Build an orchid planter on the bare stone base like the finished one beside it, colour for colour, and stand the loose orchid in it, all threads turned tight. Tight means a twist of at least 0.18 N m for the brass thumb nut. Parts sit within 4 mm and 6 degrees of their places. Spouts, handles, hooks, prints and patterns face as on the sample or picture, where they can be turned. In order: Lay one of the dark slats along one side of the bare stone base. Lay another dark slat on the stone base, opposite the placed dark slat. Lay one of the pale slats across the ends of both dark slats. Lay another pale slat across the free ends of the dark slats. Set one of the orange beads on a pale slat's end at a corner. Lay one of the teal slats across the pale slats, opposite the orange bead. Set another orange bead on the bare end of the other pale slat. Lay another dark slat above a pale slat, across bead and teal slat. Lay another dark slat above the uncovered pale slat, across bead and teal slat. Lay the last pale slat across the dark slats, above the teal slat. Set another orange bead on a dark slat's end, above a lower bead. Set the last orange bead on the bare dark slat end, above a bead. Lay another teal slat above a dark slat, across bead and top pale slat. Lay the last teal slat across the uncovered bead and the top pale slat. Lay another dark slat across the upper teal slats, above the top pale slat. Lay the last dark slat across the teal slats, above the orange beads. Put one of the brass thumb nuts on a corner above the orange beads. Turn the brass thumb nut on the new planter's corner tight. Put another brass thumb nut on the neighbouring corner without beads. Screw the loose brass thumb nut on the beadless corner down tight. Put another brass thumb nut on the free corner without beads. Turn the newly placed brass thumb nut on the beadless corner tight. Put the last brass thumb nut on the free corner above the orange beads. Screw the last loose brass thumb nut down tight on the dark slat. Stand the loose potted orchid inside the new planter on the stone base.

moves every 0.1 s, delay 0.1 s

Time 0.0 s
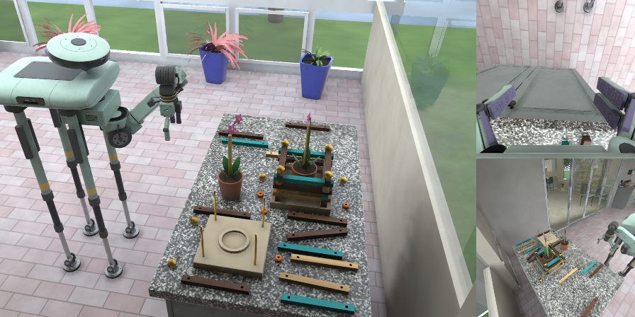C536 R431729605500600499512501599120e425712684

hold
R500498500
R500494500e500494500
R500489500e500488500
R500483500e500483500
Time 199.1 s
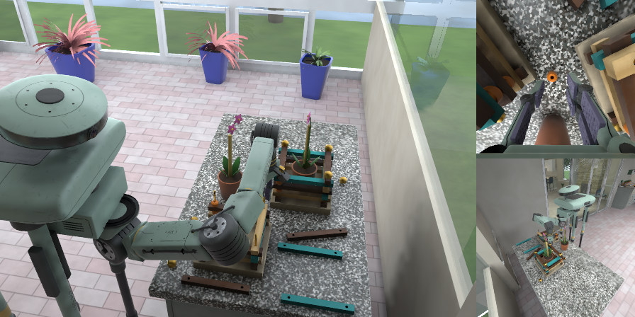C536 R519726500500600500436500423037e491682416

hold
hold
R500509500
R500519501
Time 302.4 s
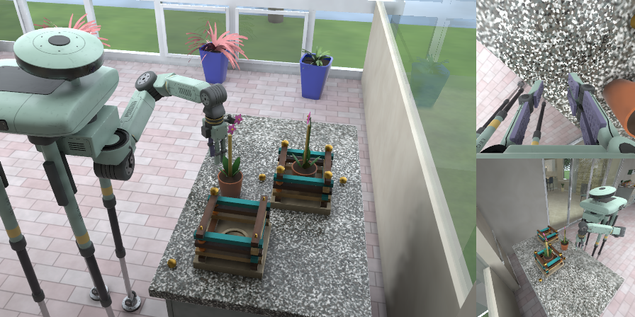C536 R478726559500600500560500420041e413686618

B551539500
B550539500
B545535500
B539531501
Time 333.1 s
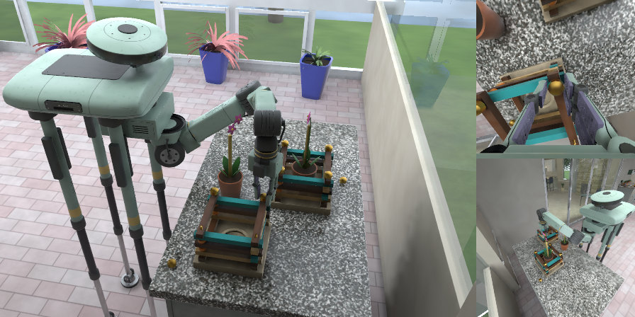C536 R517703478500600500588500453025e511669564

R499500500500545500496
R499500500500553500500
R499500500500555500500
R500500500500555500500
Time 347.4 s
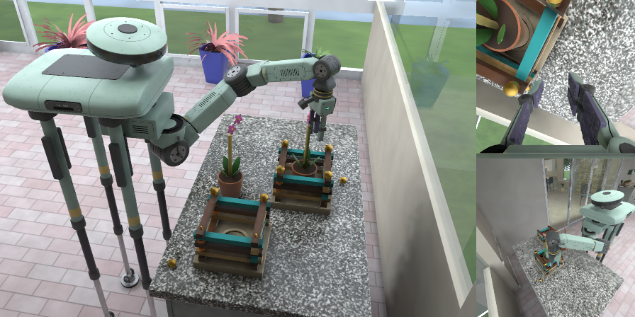C536 R570702560499600500462500592041e501674606

R543530488501476500500
R540531482502477501500
R534531476504478503500
R526528473504480504500
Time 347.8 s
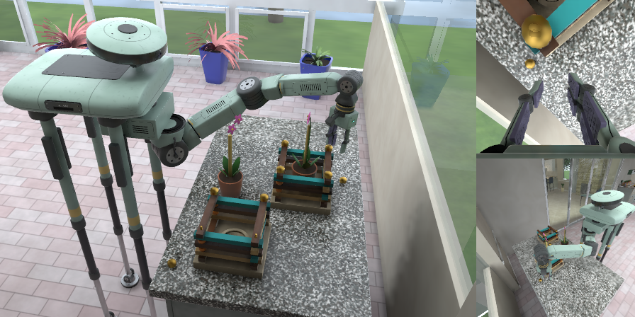C536 R587713558497600500435498576041e512681591

R515522470504481503500
R504516471503483502500
R499511475502487500500
R497507483501492499500
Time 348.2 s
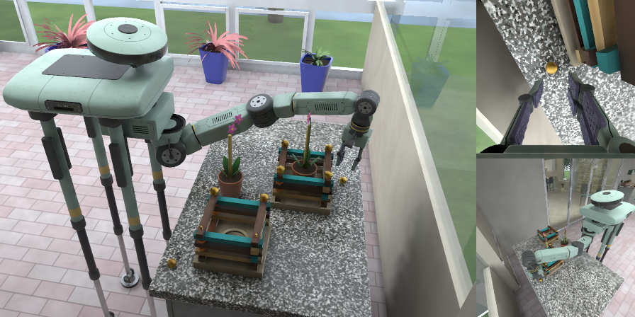C536 R595724545490599504414489550041e520687572

R497503490500496499500
hold
R500500499500500500500
hold
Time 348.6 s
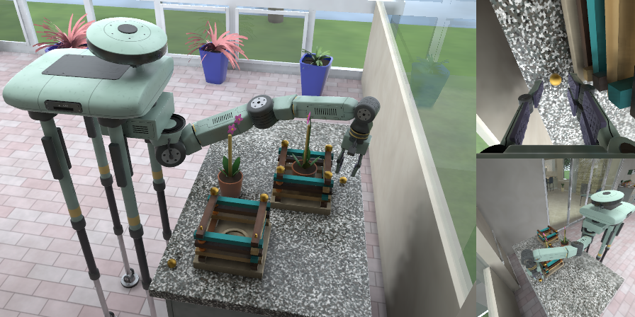C536 R594726540491599504410490542041e520688573

R500502500
R501509502
R501518503
R501523503
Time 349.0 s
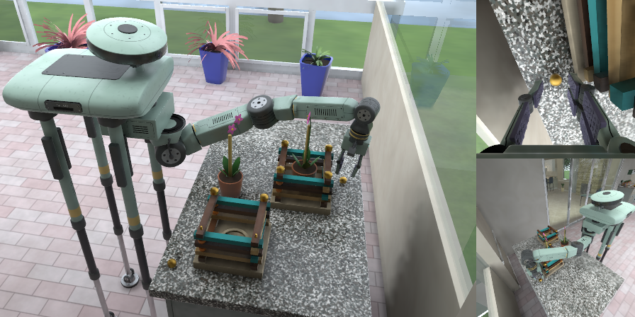C536 R594727540491599504410490543041e520688573

R500521502
R500515501
R500509501
R500505500
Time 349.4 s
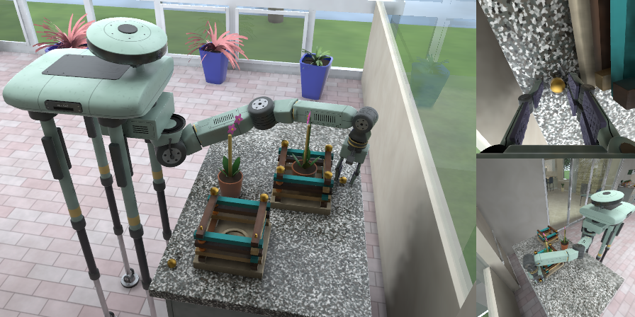C536 R594736541490599505410489543041e520692577

hold
hold
hold
R500500500500500500460
hold
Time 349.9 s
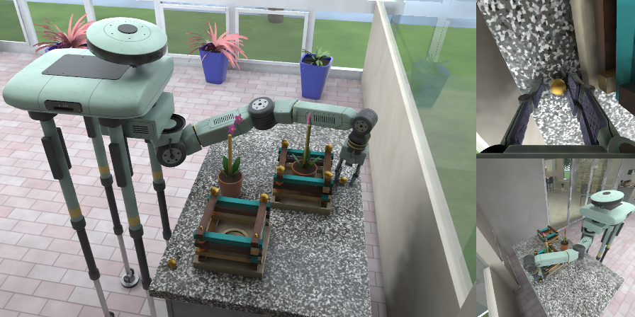C536 R594737541490599504410490543041e520692578

hold
hold
hold
hold
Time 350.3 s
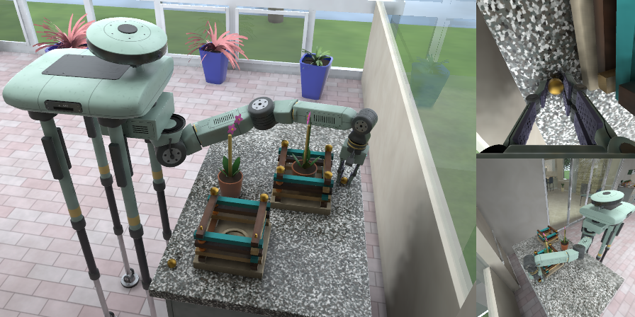C536 R594737541491599504410490543024e520692578

hold
hold
R500496500
R500489500
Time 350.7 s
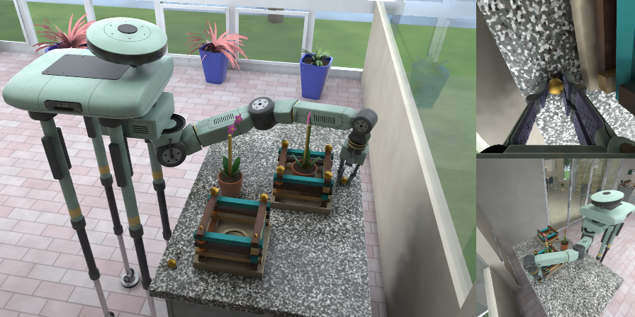C536 R594737541491599504410490543023e520692578

R501481501
R502476503500499500500
R504477510500496500500
R505484518501492499500
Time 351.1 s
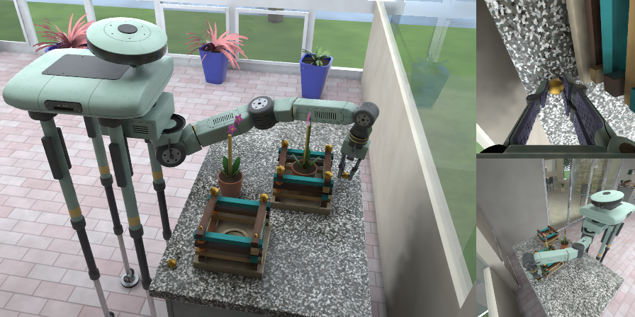C536 R595730542490599504410490542023e520690575

R503491526501488498500
R497494529500486496500
R486496529498484494500
R474497527498481493500
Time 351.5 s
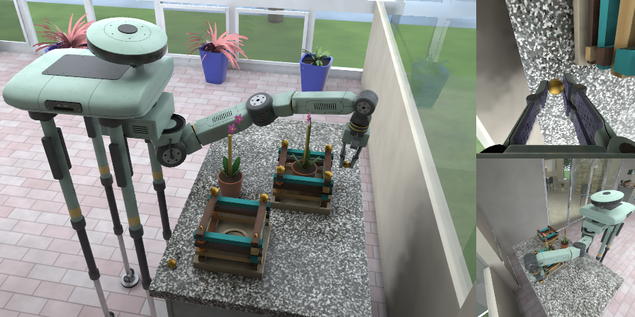C536 R596725552493600503404492527023e518687580

R464498525498478495500
R456499523499476498500e461484552
R453500520499476501500e463491544
R451500519499476501500e465498541
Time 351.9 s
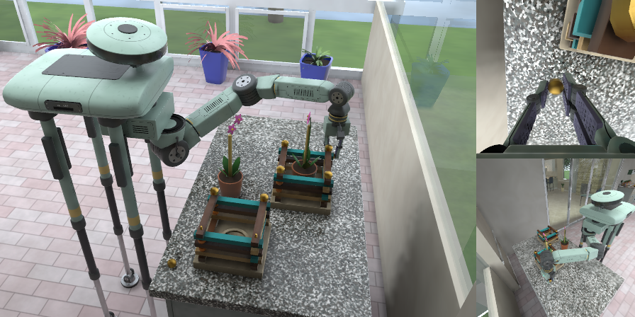C536 R582725563501600500400501496023e504681606

R450501519499476501500e465505540
R450500518499476501500e466507536
R451500517500476501500
R451500517500477501500
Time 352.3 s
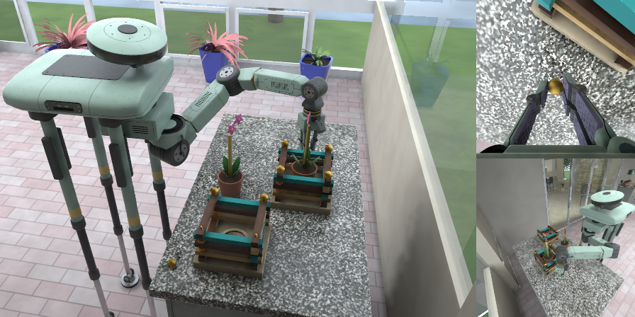C536 R561725572501600500408501461023e489681624

R450501517500477502500e459502525
R450500518499476502500e459509525
R452500518499477501500e457506521
R451500517500477501500e453502517
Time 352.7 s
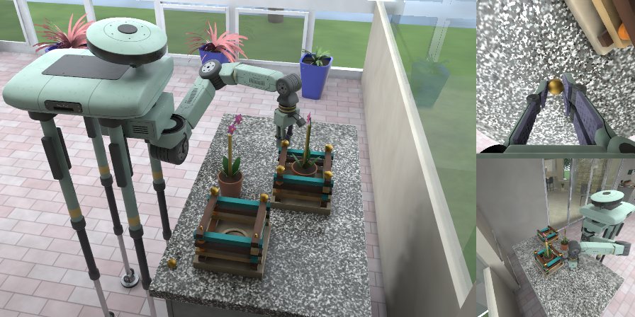C536 R540725580501600500427501432023e471682636

R451500516500477501500e453503514
R452500517500477501500e451504512
R455500516500479501500e451502508
R461500514499482501500e456501503
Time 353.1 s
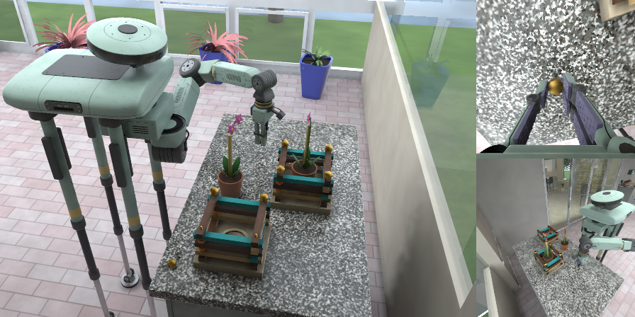C536 R519725588501600500454501411023e450683644

R470500510500486501500
R479500507500490501500
R488499504500494501500
R496499502
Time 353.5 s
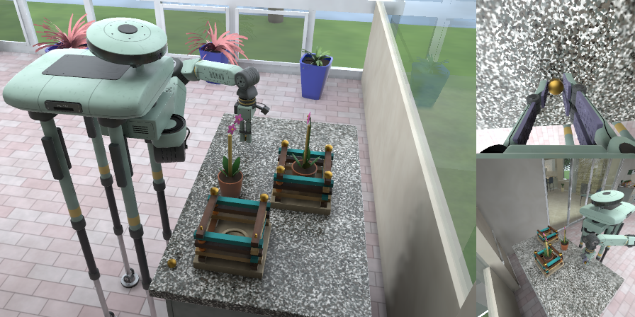C536 R506726593501600500475500403023e434683645

hold
hold
R500500500
Re502505502
